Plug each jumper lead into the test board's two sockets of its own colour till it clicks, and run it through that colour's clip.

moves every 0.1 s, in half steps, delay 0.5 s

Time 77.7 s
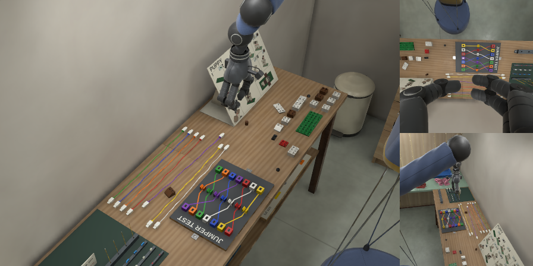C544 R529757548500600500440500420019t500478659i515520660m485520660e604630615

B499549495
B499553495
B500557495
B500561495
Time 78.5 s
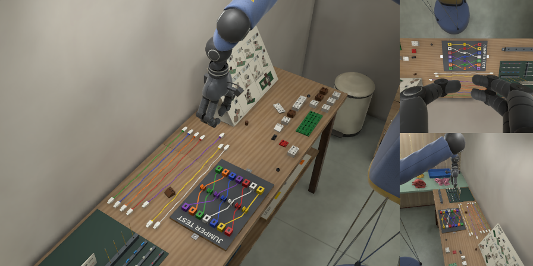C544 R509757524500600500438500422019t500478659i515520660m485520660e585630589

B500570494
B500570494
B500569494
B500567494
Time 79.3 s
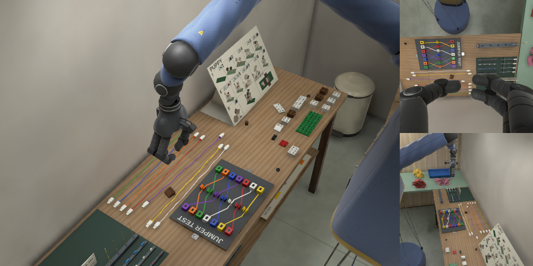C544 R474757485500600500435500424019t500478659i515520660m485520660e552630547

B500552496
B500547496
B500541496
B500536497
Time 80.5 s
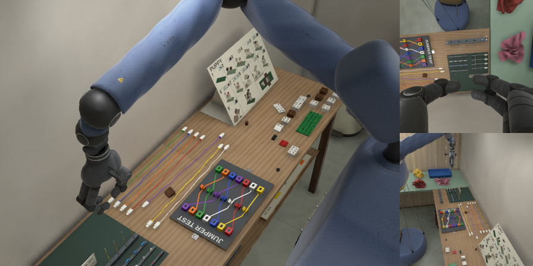C544 R435757444501600500432500426019t500478659i515520660m485520660e517630506

hold
hold
E492501
E470505
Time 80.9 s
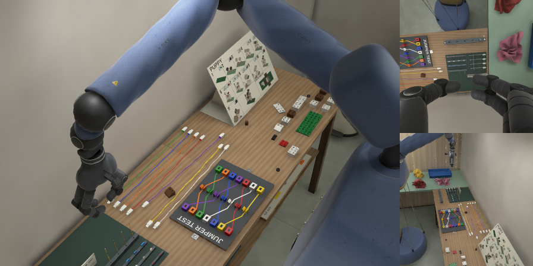C544 R434757444500600500432500427019t500478659i515520660m485520660e517630505

E437511
E403517
E378521
E368523
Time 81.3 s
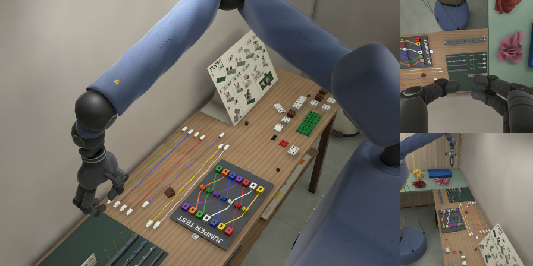C544 R434757444500600500432500427019t500478659i515520660m485520660e517630505

E373522
E395519
E428513
hold
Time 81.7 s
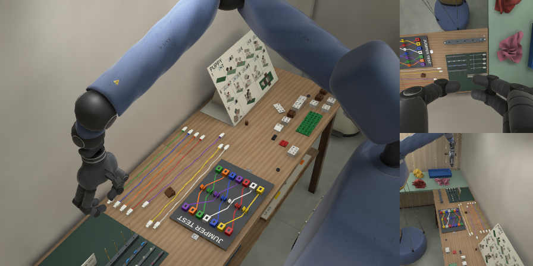C544 R434757444500600500432500427019t500478659i515520660m485520660e517630505

hold
hold
hold
hold
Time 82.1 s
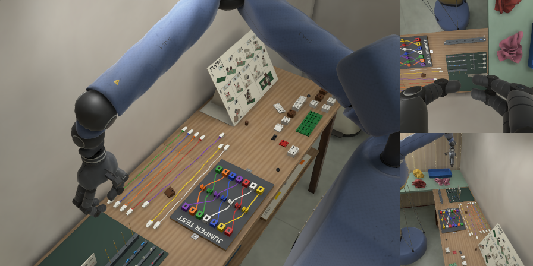C544 R434757444500600500432500427019t500478659i515520660m485520660e517630505

hold
hold
R501498498
R502498501
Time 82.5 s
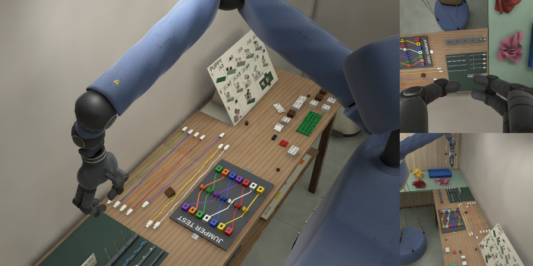C544 R434757444500600500432500427019t500478659i515520660m485520660e517630505

R502500505
R504500511500502500500
R505500518499502502500
R507502523499502502500
R509502528e512518532
R510504533499504502500e514522537
R512506538497504501500e517522540
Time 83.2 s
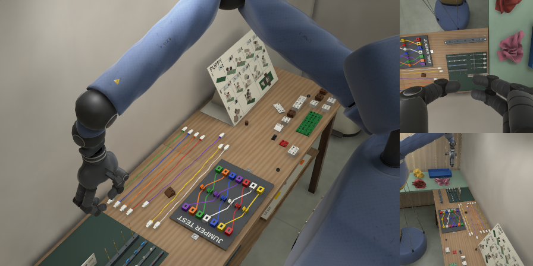C544 R434757445500600500432500427019t500478659i515520660m485520660e517631506

R514508543497504501500e522520545
R517508547499504502500e524522545
R519510550499504502500e526526549
R522512554499506502500e530526551
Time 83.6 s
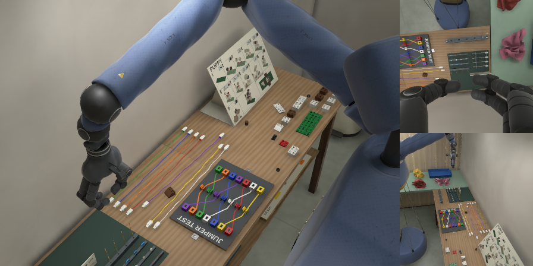C544 R436758452499600499430499428019t500478659i515520660m485520660e521633513

R525516557499506502500e533530554
R527516562499506502500e537534556
R531518564500506500500e540536557
R534522566500506500500e544540559
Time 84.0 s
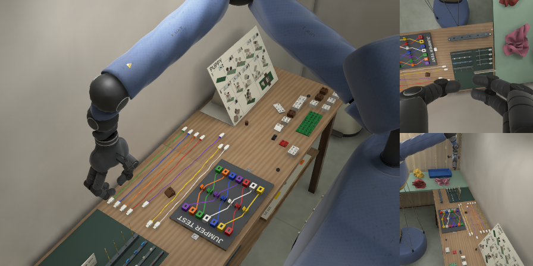C544 R439760463498600497428496430019t500478659i515520660m485520660e526637523

R536524566499506502500e548538559
R540526568499506502500e553540558
R544526568500508500500e555538555
R549528568500508500500e557542554
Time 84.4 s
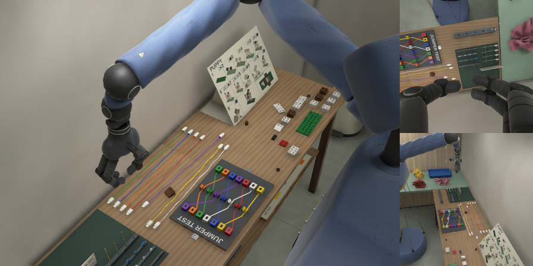C544 R445764476497600496425495434019t500478659i515520660m485520660e535643536

R551530567500508500500e562544554
R554532566500508500500e564546552
R559534565501506498500e564544548
R560532566501506498500e567542545
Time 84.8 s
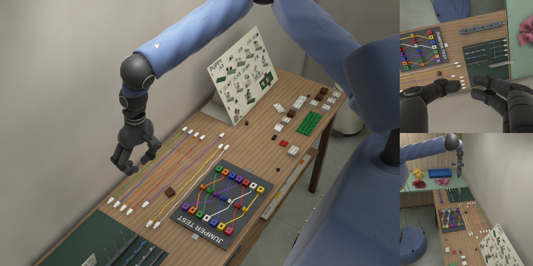C544 R454770492495600496422493438019t500478659i515520660m485520660e547651548

R563536561501508498500e570546544
R564534559503508499500e570544540
R566534553503506499500e570542535
R567534551503506499500e571542532
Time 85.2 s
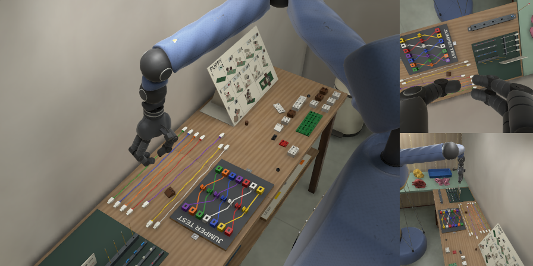C544 R465777507495600495419493442019t500478659i515520660m485520660e561659559

R568534550501508498500e574544531
R567532545501506498500e573544528
R566530543503506499500e567536521
R567532536502506496500e564534518
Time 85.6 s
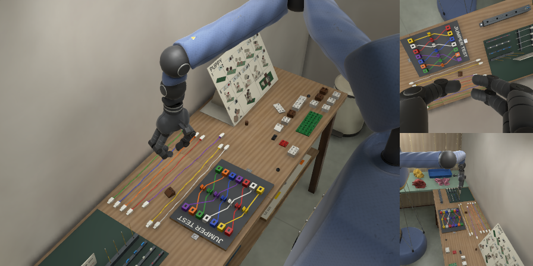C544 R479786521495600496416494446019t500478659i515520660m485520660e577668568

R564528533502506496500e563530515
R561524531503506497500e560532513
R558522528503504497500
R555522524501504498500
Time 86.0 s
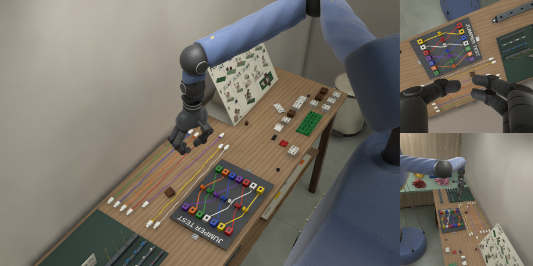C544 R494793532496600497413495451019t500478659i515520660m485520660e593676574

R553522519501504498500
R547516518502504496500
R542514514e538520504
R536512512501502498500e539524502
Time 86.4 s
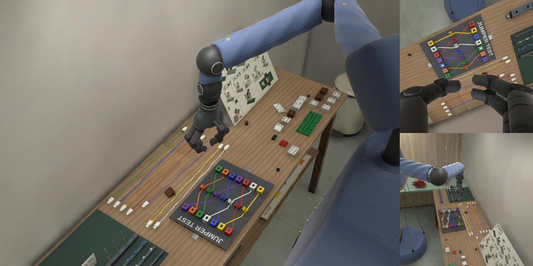C544 R507799539497600499411497454019t500478659i515520660m485520660e606682577

R533510510503504499500
R528508506
R520500504
R514504502501500498500
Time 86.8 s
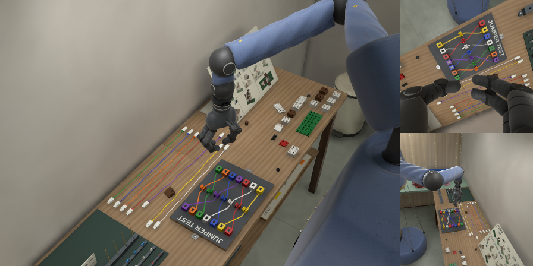C544 R518804544499600499410499456019t500478659i515520660m485520660e615686578

hold
R501498498
hold
hold
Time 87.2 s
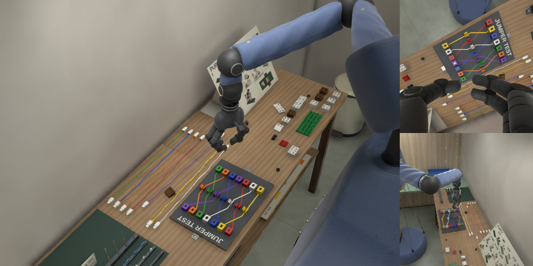C544 R524806546499600500409499458019t500478659i515520660m485520660e622688578

hold
hold
hold
R498496495
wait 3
R488512521500508500500e487486499
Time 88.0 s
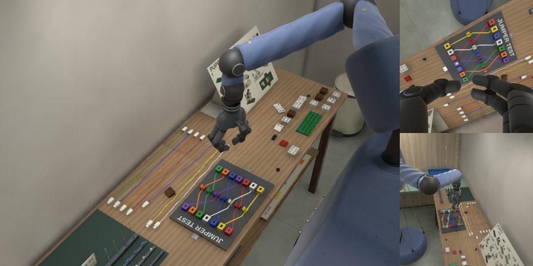C544 R525806546500600500409500458019t500478659i515520660m485520660e622688578

R474526548501516498500e474488499
R461540573503522499500e470510500
R454552589503526499500e465530500
R449556600504530500500e456532500
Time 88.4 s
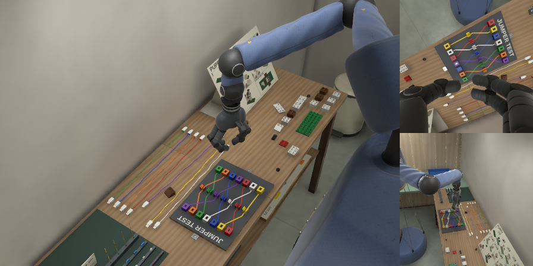C544 R524806546500600500409500458019t500478659i515520660m485520660e622688578

R449556600504530500500e448534499
R450556598506530501500e443538495
R449554600506530501500e438544492
R448552602506530501500e433542488
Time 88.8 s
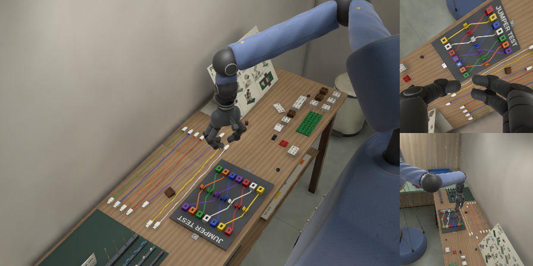C544 R518814558501600500405501469019t500478659i515520660m485520660e614689578

R449556600506530501500e424546484
R449556600506530501500
R451556596506528501500
R457562582508524501500
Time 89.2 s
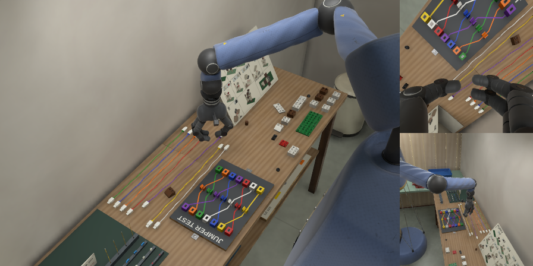C544 R507827580503600502400503492019t500478659i515520660m485520660e601696576

R469568561508520501500
R484566532
R496558509
R501534498
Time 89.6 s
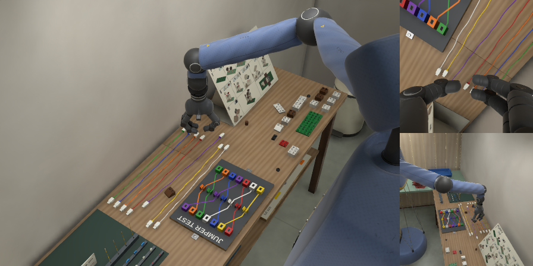C544 R495839603504600503401504514019t500478659i515520660m485520660e584706572

hold
hold
hold
R494514484500498500500e481514489
